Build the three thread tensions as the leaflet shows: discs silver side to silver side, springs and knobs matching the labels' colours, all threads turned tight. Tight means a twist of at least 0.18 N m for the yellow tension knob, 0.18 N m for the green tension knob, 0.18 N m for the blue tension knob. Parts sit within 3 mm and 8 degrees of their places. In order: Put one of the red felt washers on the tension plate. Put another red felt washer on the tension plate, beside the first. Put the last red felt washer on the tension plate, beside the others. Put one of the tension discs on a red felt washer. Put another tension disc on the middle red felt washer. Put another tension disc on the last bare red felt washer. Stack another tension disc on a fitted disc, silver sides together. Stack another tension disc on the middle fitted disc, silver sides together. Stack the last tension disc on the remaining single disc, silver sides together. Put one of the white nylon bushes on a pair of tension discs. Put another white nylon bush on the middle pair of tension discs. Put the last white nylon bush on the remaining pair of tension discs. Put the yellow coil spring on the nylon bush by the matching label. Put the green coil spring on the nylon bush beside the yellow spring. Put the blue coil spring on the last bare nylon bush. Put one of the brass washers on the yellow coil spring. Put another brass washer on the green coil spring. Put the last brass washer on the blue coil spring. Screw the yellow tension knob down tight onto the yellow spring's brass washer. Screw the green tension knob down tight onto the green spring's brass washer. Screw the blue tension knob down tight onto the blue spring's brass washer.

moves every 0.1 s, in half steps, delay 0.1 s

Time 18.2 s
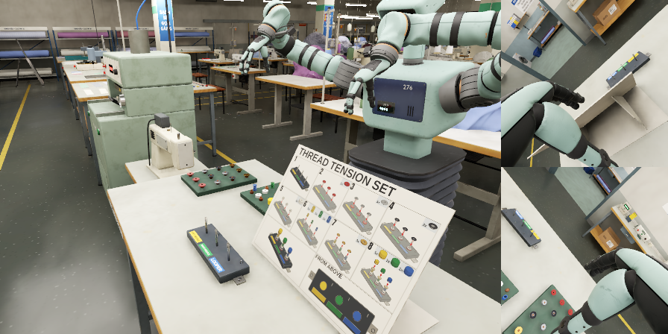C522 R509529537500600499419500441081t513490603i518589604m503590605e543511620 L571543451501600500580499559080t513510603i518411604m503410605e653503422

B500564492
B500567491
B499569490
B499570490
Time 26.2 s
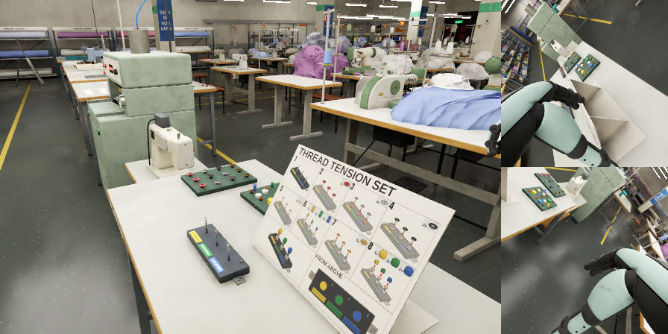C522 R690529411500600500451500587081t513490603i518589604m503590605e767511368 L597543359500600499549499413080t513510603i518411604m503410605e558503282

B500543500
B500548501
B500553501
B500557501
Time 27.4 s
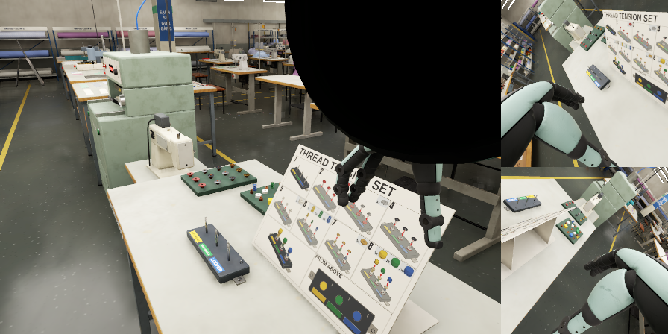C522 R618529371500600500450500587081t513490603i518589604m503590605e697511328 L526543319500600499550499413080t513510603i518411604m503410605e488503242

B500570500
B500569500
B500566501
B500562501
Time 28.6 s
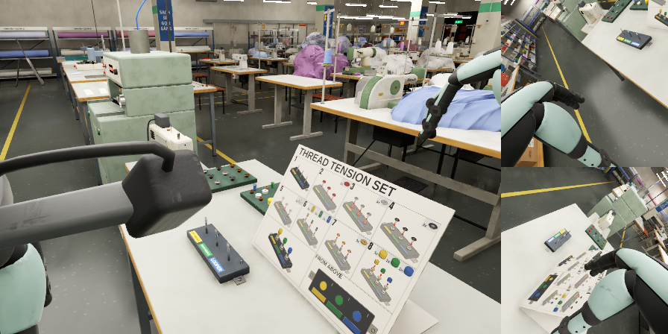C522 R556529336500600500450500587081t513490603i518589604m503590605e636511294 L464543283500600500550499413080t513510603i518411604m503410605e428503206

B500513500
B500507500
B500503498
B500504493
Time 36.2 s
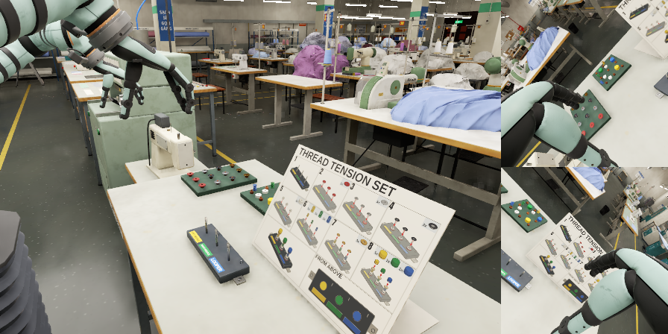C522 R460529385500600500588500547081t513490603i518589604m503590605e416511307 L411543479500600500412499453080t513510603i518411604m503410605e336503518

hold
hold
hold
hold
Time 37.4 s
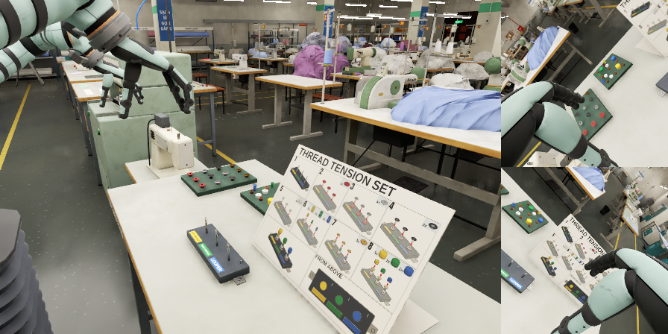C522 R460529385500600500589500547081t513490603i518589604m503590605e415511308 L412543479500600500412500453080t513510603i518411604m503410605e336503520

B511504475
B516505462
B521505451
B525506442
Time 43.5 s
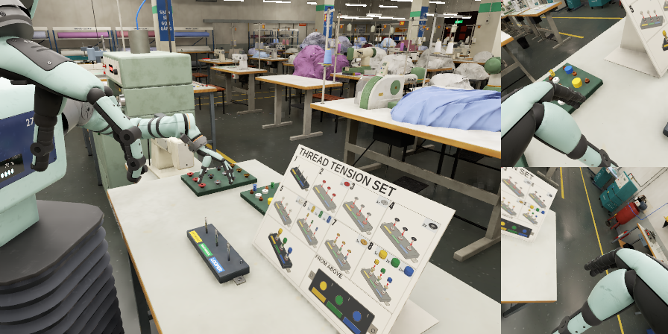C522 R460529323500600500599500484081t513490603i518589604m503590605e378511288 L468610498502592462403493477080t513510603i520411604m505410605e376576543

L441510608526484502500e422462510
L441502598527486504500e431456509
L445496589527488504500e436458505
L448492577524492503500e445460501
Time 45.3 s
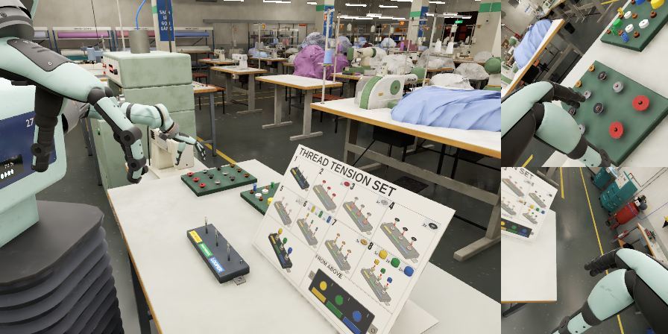C522 R461529323500600500599500484081t513490603i518589604m503590605e379511288 L443609541502600501409502459080t513510603i520411604m505410605e348557544

hold
hold
L512498482500506500500t500499500i500504501m500502500
L528502464500514500500t500493501i500510501m500507500
L540512453500524500500t500488501i500514501m500512500
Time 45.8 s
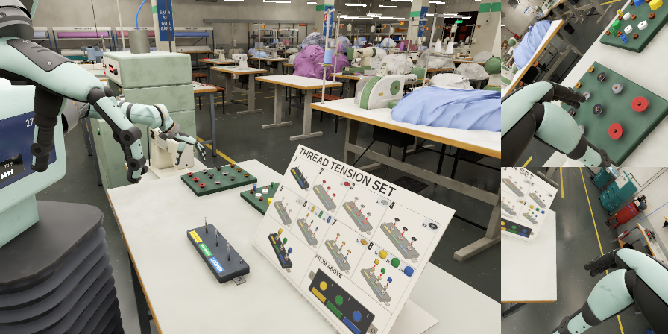C522 R460529323500600500599500484081t513490603i518589604m503590605e379511288 L445609538502600501407502462080t513509604i520414605m505412605e352558546

L544526448500532500500t500485501i500512500m500512500
L534540457500532500500t500488500i500511500m500512500
L521546474499528498500t500488500i500511500m500512500
L507538488499518498500t500494500i500504500m500512500
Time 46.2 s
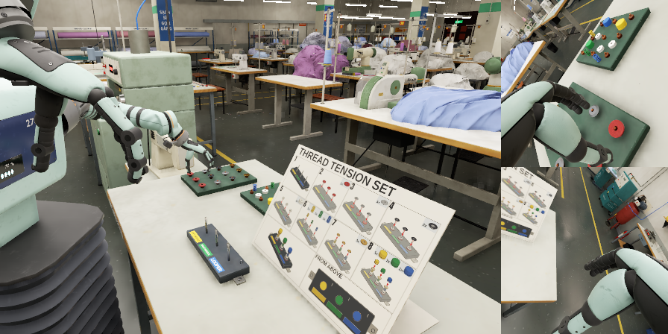C522 R461529323500600500599500484081t513490603i518589604m503590605e379511288 L454616528502600501401502483053t513494605i520430606m505427605e361561547

L501526497502508499500t500495500i500505500m500505500
L497514499t500496500m500504500
L497502499499502498500
Lt500497499i500503499m500503499
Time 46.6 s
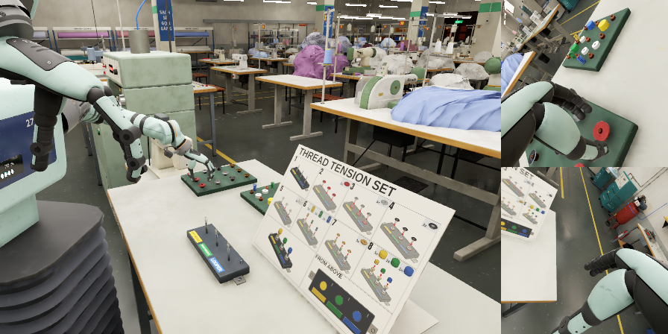C522 R460529323500600500599500484081t513490603i518589604m503590605e379511288 L455622527503600501401503489039t513487605i520436606m505435605e361563547

Lt501487498i500507499m500507498
L499500498t500499500i500499500m500499500
L500510500m500498501
L498520501i500496500
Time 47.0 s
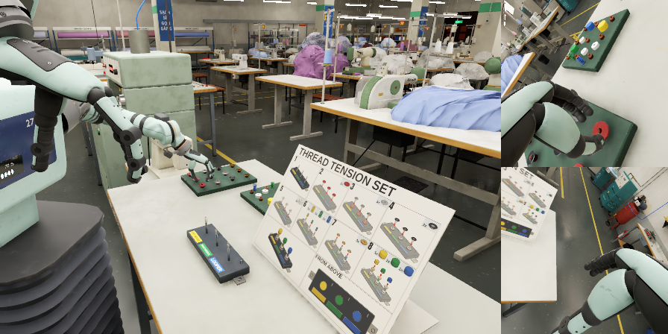C522 R460529323500600500599500484081t513490603i518589604m503590605e379511288 L455622527503600500401503490030t513481604i520439605m505438605e361564547

L498520501i500499500
L498514501
L497506499
hold
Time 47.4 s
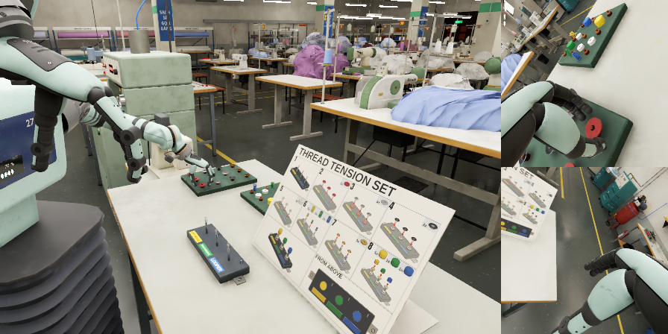C522 R460529323500600500599500484081t513490603i518589604m503590605e379511288 L455627528503600500401503490035t513484604i520436605m505437605e361566546

hold
Lt500495500i500505500m500505500
hold
Lt500495500i500505500m500505500
Lt500496500i500505500m500505500
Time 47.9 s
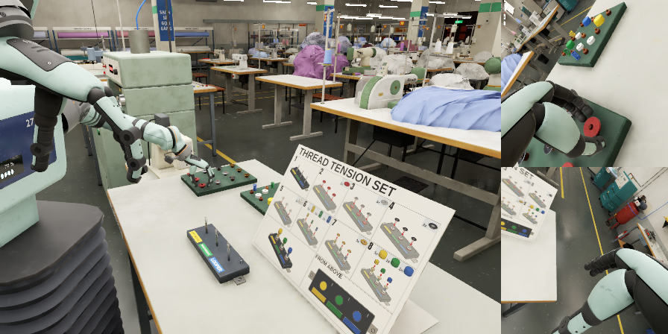C522 R460529323500600500599500484081t513490603i518589604m503590605e379511288 L455627528503600500401503490027t513481604i520441605m505441605e361566546

Lt500496500i500505500m500505500
Lt500496500i500505500m500505500
Lt500501500i500503500m500500499
Lt500496499i500501500m500502499
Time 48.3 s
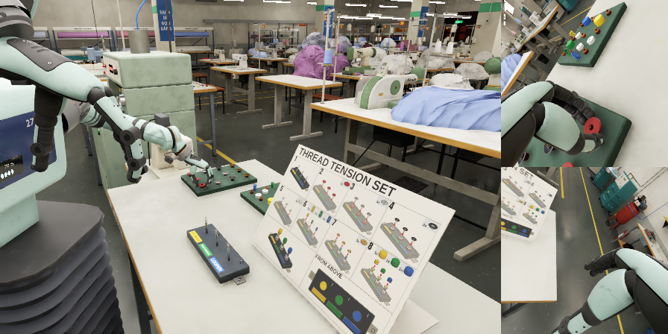C522 R460529323500600500599500484081t513490603i518589604m503590605e379511288 L455627528503600500401503490021t513479605i520445606m505444606e361566546

Lt500492498i499502499m500503498
hold
L498494501t500492498i500503499m500504499
L498486501i500503499
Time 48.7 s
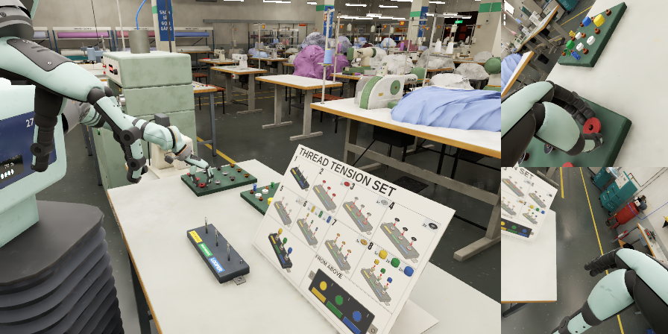C522 R460529323500600500599500484081t513490603i518589604m503590605e379511288 L455627528503600500401503490020t513478604i520445605m505444605e361566546

L499474498
L499464496m500505499
L508448487500498500500
L520430469
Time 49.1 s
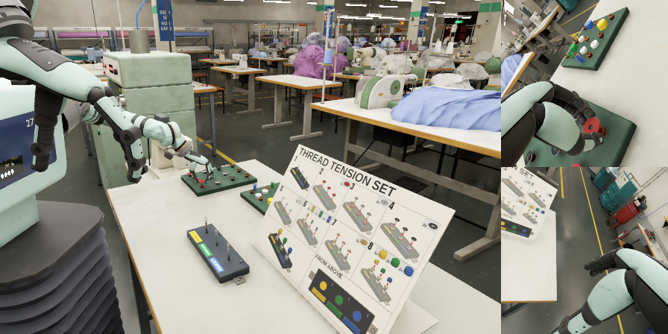C522 R460529323500600500599500484081t513490603i518589604m503590605e379511288 L455621527503600500401503490020t513477604i520446605m506444606e362561547

L536430446500496500500
L546448425500496500500
L548468414498496501500
L543482410498496501500
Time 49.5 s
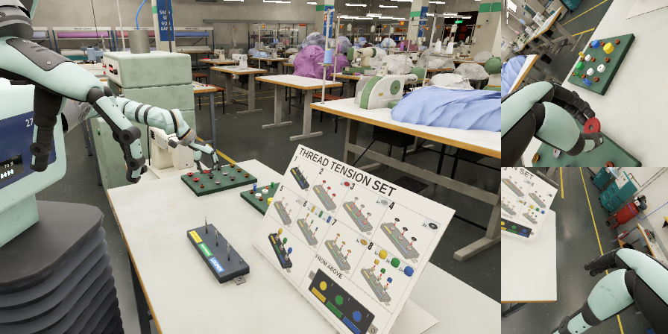C522 R460529323500600500599500484081t513490603i518589604m503590605e379511288 L464608514503600501401503487020t513478604i520446605m506445606e379557550

L536490407500496500500e598522484
L527496404499496498500
L520496402499496498500
L513496402499496498500
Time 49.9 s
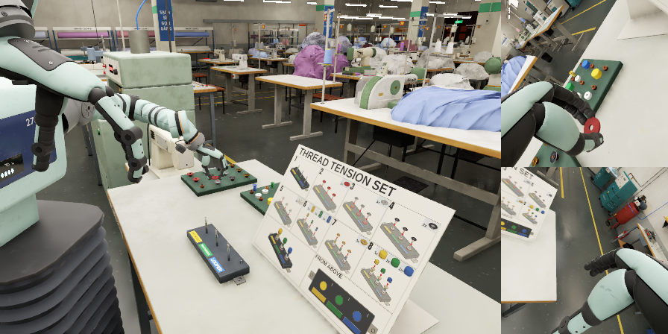C522 R461529323500600500599500484081t513490603i518589604m503590605e378510288 L472607494502600501402502483020t513478604i520446605m506445606e400565544

L506496399500496500500
L499496399498496501500
L490496397
L482498396499496498500
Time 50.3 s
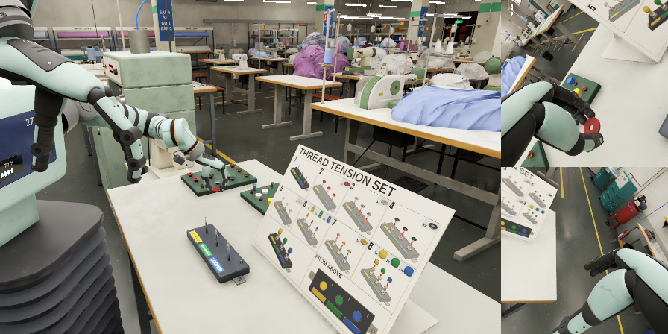C522 R461529323500600500599500484081t513490603i518589604m503590605e378510288 L473607471502600501402502479020t513478604i520446605m506445606e417578530

L480500407
L478502425
L481504448
L487508470
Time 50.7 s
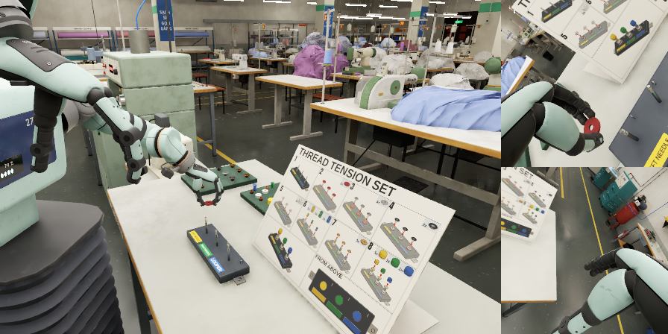C522 R460529323500600500599500484081t513490603i518589604m503590605e378510288 L469608452503600501403503478020t513478604i520446605m506445606e427586516

L493506486
L495502496
hold
hold
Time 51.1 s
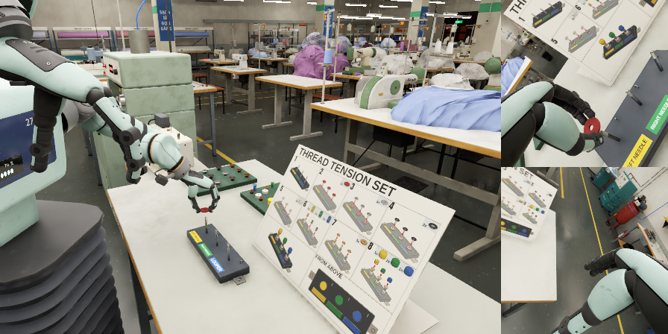C522 R460529323500600500599500484081t513490603i518589604m503590605e378510288 L468610449503600501403503478020t513478604i520446605m506445606e427587514

hold
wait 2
L498498504
Lt501493499
hold
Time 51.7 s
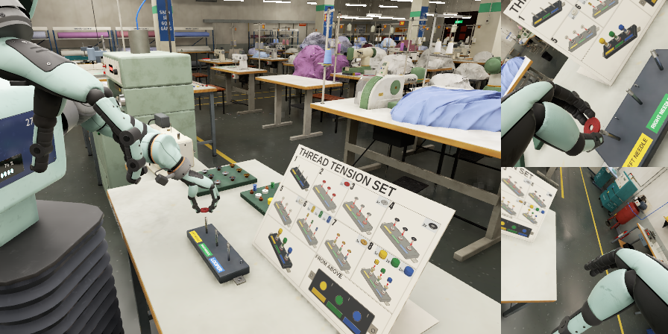C522 R460529323500600500599500484081t513490603i518589604m503590605e378510288 L468610450503600500402503478020t513478604i520446605m506445606e426587514

hold
L500510500506500498500
L502522499512500497500
L500520500
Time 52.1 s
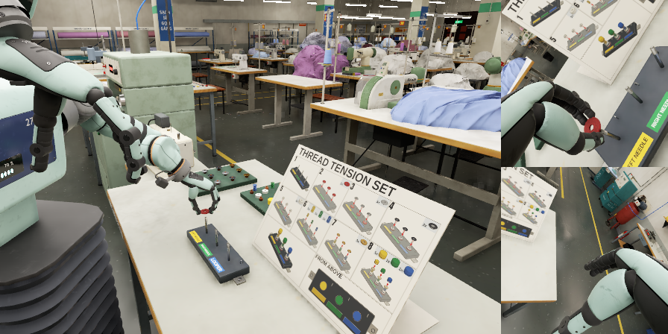C522 R460529323500600500599500484081t513490603i518589604m503590605e378510288 L468612450504600505403505478020t514478605i520446605m506445606e427588513

L498512501
L498508501
L498508501
hold
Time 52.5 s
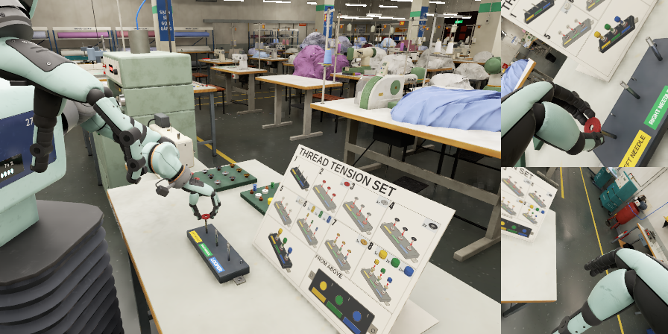C522 R460529323500600500599500484081t513490603i518589604m503590605e378510288 L468615450504600506403505478020t514478605i520446605m506445606e426589513

hold
hold
L497506502
L497514502
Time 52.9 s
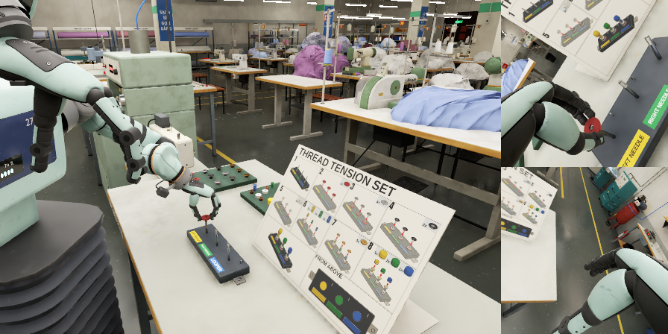C522 R460529323500600500599500484081t513490603i518589604m503590605e378510288 L468616450504600506403505478020t514478605i520446605m506445606e425589513

L498526501501500502500
L498536501
L498532501
L498524501498500501500
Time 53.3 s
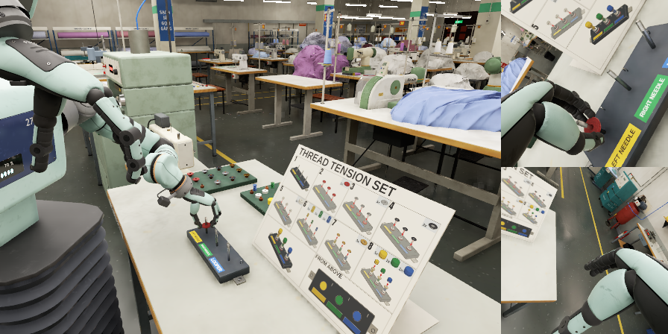C522 R460529323500600500599500484081t513490603i518589604m503590605e378511288 L468623450503600507403505478020t514478605i520446605m506445606e424590514

L498516501
L498508501
L498502501
hold
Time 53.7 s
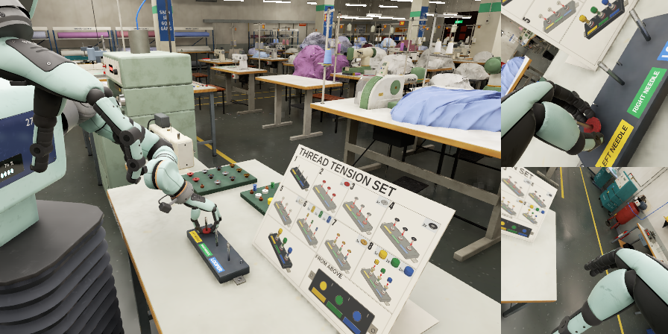C522 R460529323500600500599500484081t513490603i518589604m503590605e378510288 L468626450503600506402504478020t514478605i520446605m506445606e423591514

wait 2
Lt500496499i500501500m500502499
L498496501500502500500t500501500i500501500m500501500
L498496501500504500500i500499500m500499500
Lt500501500i500498500m500498500
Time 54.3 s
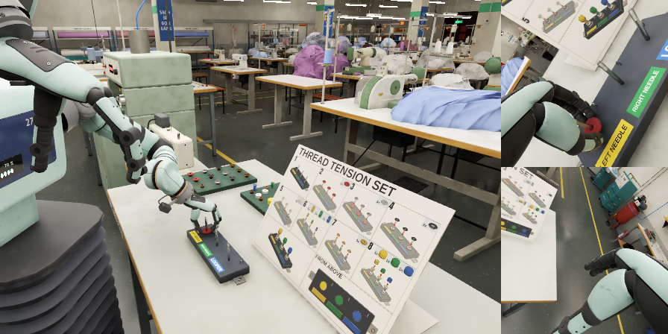C522 R460529323500600500599500484081t513490603i518589604m503590605e378510288 L468626450503600506402504480022t514479605i520445605m506444606e423590514

L498494501t500502500i500497500m500497500
L498488501t500503500i500497500m500497500
L498476501t500505500i500495500m500494500
L499464503i500495500e513490501
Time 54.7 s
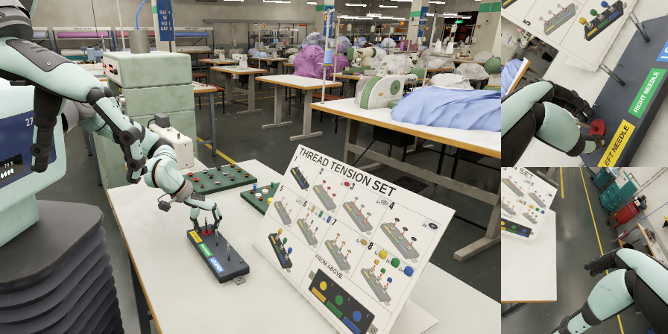C522 R460529323500600500599500484081t513490603i518589604m503590605e378510288 L468624450503600506402504480029t514482605i520441605m506440606e424590514

L506446515500494500500t499502500e516482506
L517434535500488500500
L528450558500482500500
L537472582499478498500
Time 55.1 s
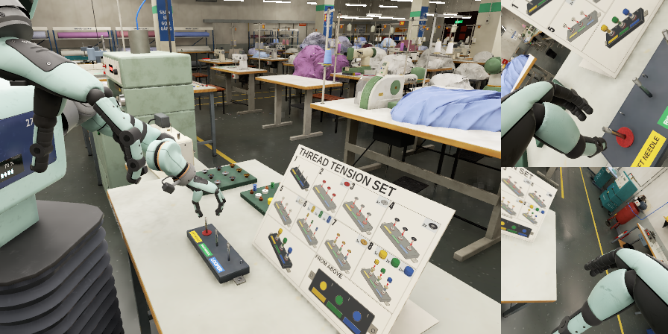C522 R460529323500600500599500484081t513490603i518589604m503590605e378511288 L472613457502600506404504472034t513484605i520438605m506437606e426585518

L538486598499474498500
L532492604499474498500m500501499
L523494605499472498500
L516496605499470498500
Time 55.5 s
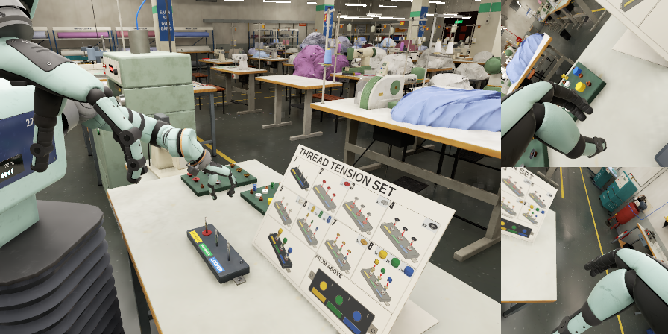C522 R460529323500600500599500484081t513490603i518589604m503590605e378511288 L479611479502600504412504453034t513484605i520438605m506438605e419577530

L504498604500470500500
L495498605500470500500
L482496602499470498500
L471496600501470497500
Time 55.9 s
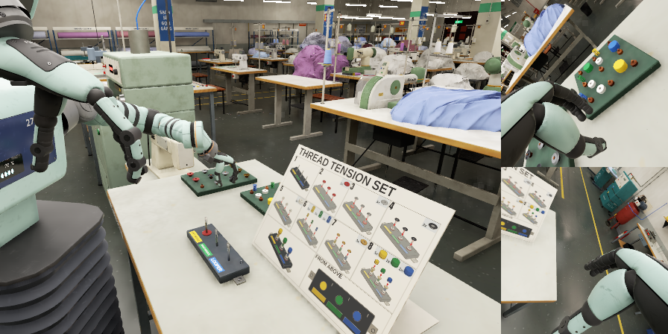C522 R461529323500600500599500484081t513490603i518589604m503590605e378511288 L479611502501600503425503434034t513484605i520438605m506438605e408568540

L459498596502470499500
L448498594500470500500
L439502588500472500500
L431504584500472500500
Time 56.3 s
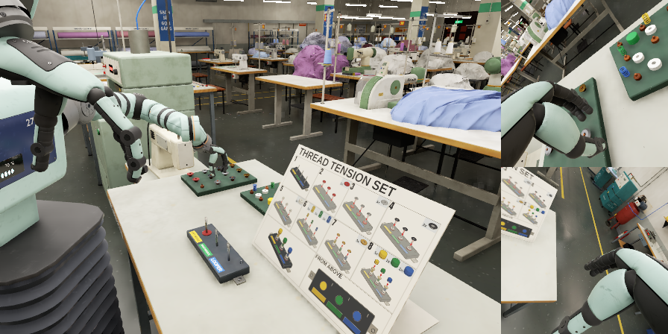C522 R460529323500600500599500484081t513490603i518589604m503590605e378511288 L468611523502600503441503419034t513484605i520438605m506438605e395555548

L424508576500472500500
L423514568500476500500e433464512
L426526558500482500500e430496507
L435534547500488500500
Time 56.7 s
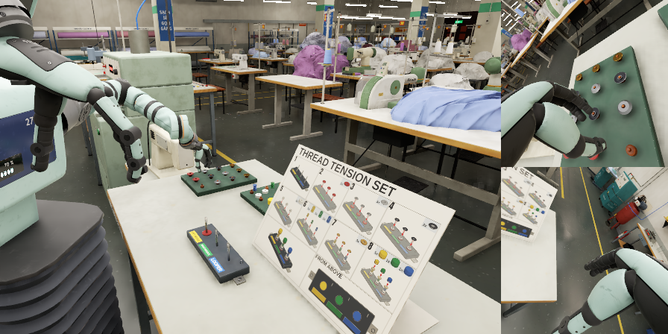C522 R460529323500600500599500484081t513490603i518589604m503590605e378510288 L452615538502600502456503410034t513484605i520438605m506438605e379547551

L460536527501494502500
L485528510
L497516502
hold
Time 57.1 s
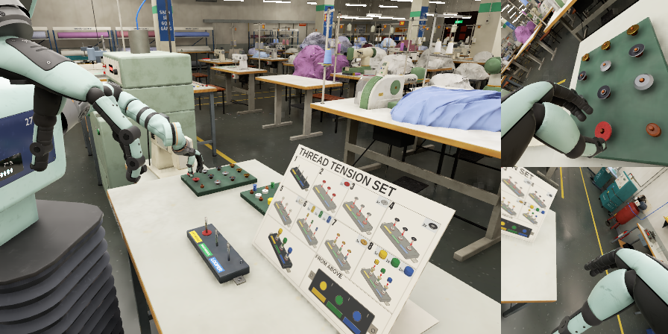C522 R461529323500600500599500484081t513490603i518589604m503590605e379510288 L447622542501600502458503409034t513484605i520438605m506438605e375550550

hold
hold
hold
hold
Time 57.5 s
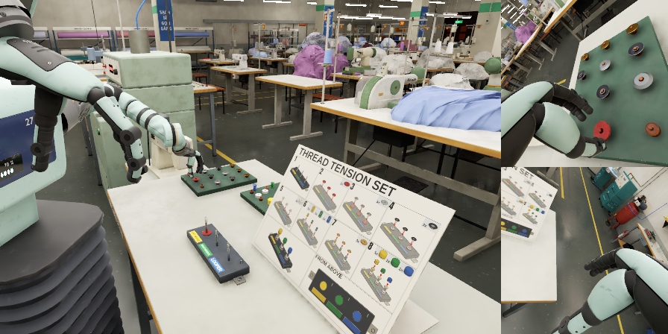C522 R460529323500600500599500484081t513490603i518589604m503590605e378510288 L447622542501600503458503409034t513484605i520438605m506438605e375550550

L498496497
hold
hold
hold
L498510501
